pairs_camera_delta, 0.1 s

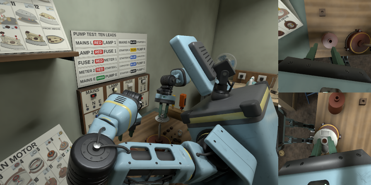R 136 134 896, -17 98 -8, -91 -13 38, 21. L -63 204 719, -15 84 52, 84 -17 51, 45. Base. Camera 651, 1 -94 -33

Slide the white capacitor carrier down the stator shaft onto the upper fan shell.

R: position x=-13 y=+14 z=-12 rotation rx=+0.0 ry=+2.7 rz=+1.5 grip=-21 | L: position x=+0 y=+0 z=+0 | base forward=+0 left=+0 turn_left=+0.0
